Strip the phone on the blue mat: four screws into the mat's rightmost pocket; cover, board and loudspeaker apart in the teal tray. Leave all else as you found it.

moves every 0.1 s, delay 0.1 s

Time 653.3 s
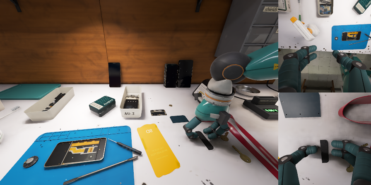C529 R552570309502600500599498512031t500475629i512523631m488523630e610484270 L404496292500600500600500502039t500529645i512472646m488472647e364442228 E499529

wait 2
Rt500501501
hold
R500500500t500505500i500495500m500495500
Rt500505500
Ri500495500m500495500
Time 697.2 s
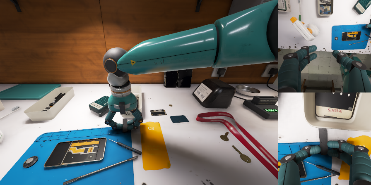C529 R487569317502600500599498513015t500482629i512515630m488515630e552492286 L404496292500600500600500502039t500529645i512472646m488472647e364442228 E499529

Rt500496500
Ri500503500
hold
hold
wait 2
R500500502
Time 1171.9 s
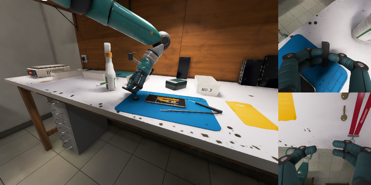C520 R604520276502600499594497466035t500473629i512526630m488526630e627478207 L490534353444581484476502597012t500517629i512488631m488487631e456459340 E534521

L499500505500514501500
L499500505500514500500
L500500506500514500500
L500500506500514500500
L500500506500514500500e500495500
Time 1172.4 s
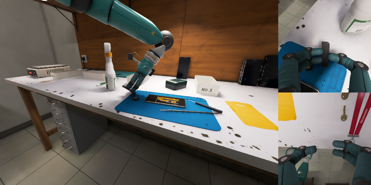C520 R604520276502600499594497466035t500473629i512526630m488526630e627478208 L490534356441581499502502600012t500517629i512488631m488487631e457458340 E534521

L499500506500513500500e500494500
L499500505500513500500
L500500505500514500500
L499500506500514500500
L499500506500514500500
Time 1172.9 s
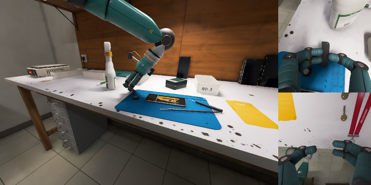C521 R603521276502600499594497466035t500473629i512526630m488526630e627480208 L489535360443581515528502596012t500517629i512488631m488487631e455456340 E534521

L500500505500513500500
L500502503500508500500
L500503501
L501504500
L501503499
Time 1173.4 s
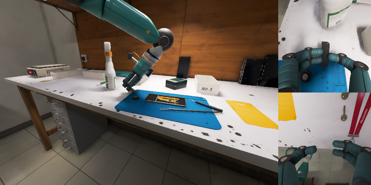C521 R603521276502600499594497466035t500473629i512526630m488526630e627480208 L489536362446581523542502591012t500517629i512488631m488487631e453456340 E534521

L501502499
hold
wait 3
L501500500
L502501499
L502501499
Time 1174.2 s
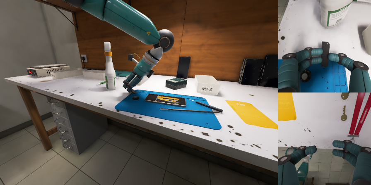C521 R603521276502600499594497466035t500473629i512526630m488526630e627480208 L489537361446581523542502591012t500517629i512488631m488487631e454456340 E534521

L503500499
L504500498
L505500497
L505500498
L505500498
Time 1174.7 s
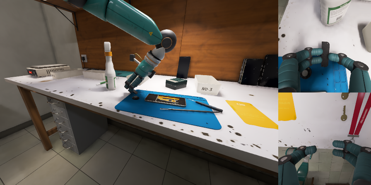C521 R603521276502600499594497466035t500473629i512526630m488526630e627480208 L491537360446581523542502591012t500517629i512488631m488487631e456457340 E534521

L505500497
L505500497
L505500498
L505500498
L504500498
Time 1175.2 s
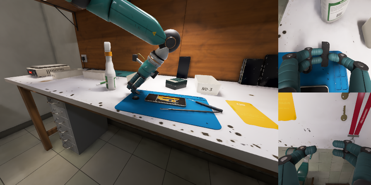C521 R603521276502600499594497466035t500473629i512526630m488526630e627480208 L494537359446581523542502591012t500517629i512488631m488487631e458457340 E534521

hold
L501500500
hold
hold
hold
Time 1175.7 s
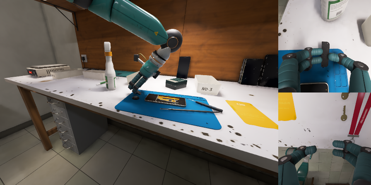C521 R603521276502600499594497466035t500473629i512526630m488526630e627480208 L495537359446581523542502591012t500517629i512488631m488487631e459457340 E534521

hold
L500500498500492500500
L499499497500485500500
L499500496500483500500
L499500496500482500500
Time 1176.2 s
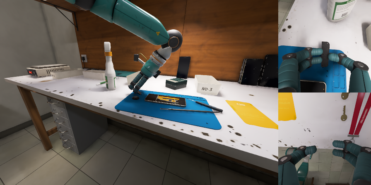C521 R603521276502600499594497466035t500473629i512526630m488526630e627480208 L495537357443581515528502596012t500517629i512488631m488487631e460458340 E534521

L500500496500482500500
L500500496500482500500
L500500496500483500500
L501500497500483500500
L501500497500482500500
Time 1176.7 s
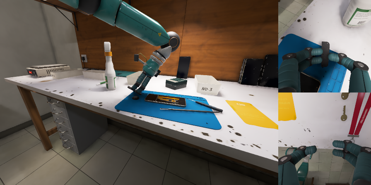C521 R603521276502600499594497466035t500473629i512526630m488526630e627480208 L495537355441581496495502600012t500517629i512488631m488487631e462461339 E534521

L500500496500482500500
L501500496500483500500e500500499
L501500497500484500500
L501500498500490500500
L500501499500496500500
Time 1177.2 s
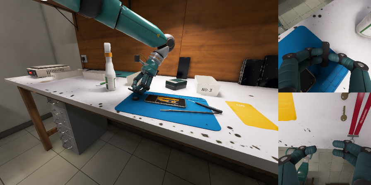C520 R604520276502600499594497465035t500473629i512526630m488526630e627478208 L496536353445581478465502594012t500517629i512488631m488487631e463461339 E534521

hold
hold
L500501500
L500501499
L502501500
L504500501
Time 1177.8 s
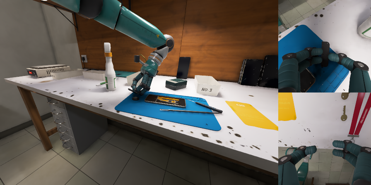C520 R604520276502600499594498466035t500473629i512526630m488526630e627478208 L496536352446581477463502593012t500517629i512488631m488487631e463462339 E534521

L505500502
L505500502
L505499502
L505499502
L505500502
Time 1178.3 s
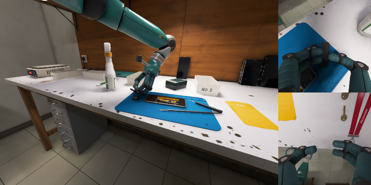C520 R604520276502600499594497466035t500473629i512526630m488526630e627478208 L498536353446581477463502593012t500517629i512488631m488487631e465462339 E534521

L504500502
L502500501
L501500500
hold
hold
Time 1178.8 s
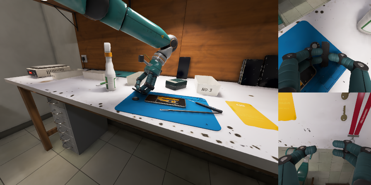C520 R604520276502600499594497466035t500473629i512526630m488526630e627478208 L500536354446581477463502593012t500517629i512488631m488487631e467463339 E534521

hold
hold
hold
L499500500
L497498499
L495494498
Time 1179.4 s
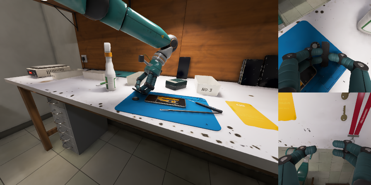C520 R604520276502600499594497466035t500473629i512526630m488526630e627478208 L500536354446581477463502593012t500517629i512488631m488487631e467463339 E534521

L495489499500501500500
L495491503500506500500
L495495508500511500500
L495497510500514500500
L494496511500514500500
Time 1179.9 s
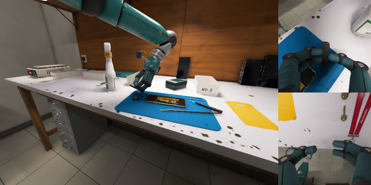C520 R604520276502600499594498466035t500473629i512526630m488526630e627478208 L497533355444581482472502596012t500517629i512488631m488487631e464460339 E534521

L494497511500514500500
L494497511500514500500
L495499513500514500500
L494501516500514500500
L494502517500514500500
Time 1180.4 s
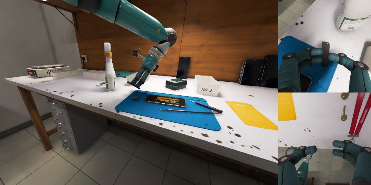C520 R604520276502600499594498466035t500473629i512526630m488526630e627478208 L494531362441581497498502600012t500517629i512488631m488487631e462458339 E534521

L494501517500514500500
L494501517500514500500
L494502517500514500500
L494502518501514500500
L494502518501514500500
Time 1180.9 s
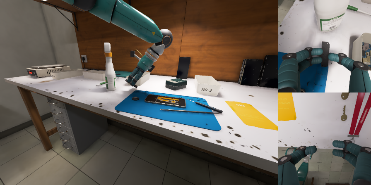C520 R604520276502600499594498466035t500473629i512526630m488526630e627478208 L491532371442581512524503597012t500517629i512488631m488487631e459457339 E534521

L494502517500514500500
L494502516500513500500
L496501510500508500500
hold
hold
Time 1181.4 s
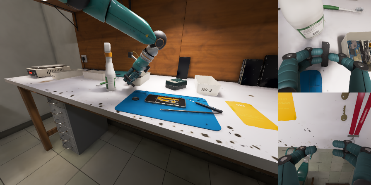C520 R604520276502600499594498466035t500473629i512526630m488526630e627478208 L488533380447581525545502589012t500517629i512488631m488487631e455456340 E534521

hold
L500498497
L500496494
L499495493
L500496494500501500500
L502498497500506500500
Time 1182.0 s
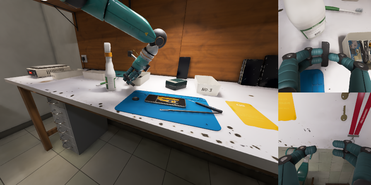C520 R604520276502600499594498466035t500473629i512526630m488526630e627478208 L488531378447581525545502589012t500517629i512488631m488487631e454455340 E534521

L504499500501512501500
L504500501501514501500e497493499
L505500502501515501500
L505500502501515501500
L504501502501515502500
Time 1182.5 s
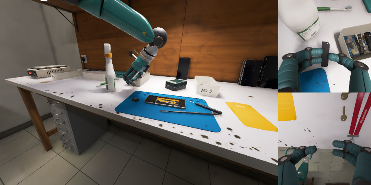C520 R604520276503600500594497465035t500473629i512526630m488526630e627478207 L490531378452580537562501578012t500517629i512488631m488487631e452453339 E534521

L505499502501515501500
L505499502501515501500
L505500502501515501500
L505500502501515501500
L504500502501515501500
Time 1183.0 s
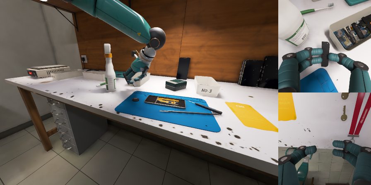C520 R604521276502600499594498466035t500473629i512526630m488526630e627479207 L493532379463578551582502558012t500517629i512488631m488487631e448452339 E534521

L504500503501514501500
L502503503501508500500
L501505504
L500507505
L500506505
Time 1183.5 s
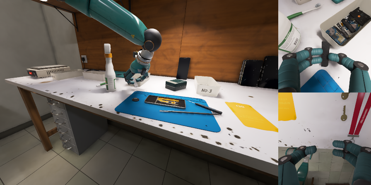C520 R604521276502600499594497466035t500473629i512526630m488526630e627479207 L495533381472577558591502542012t500517629i512488631m488487631e445452339 E534521

L500505503
L500504501
L500503500500501500500
L500503500
L500504500
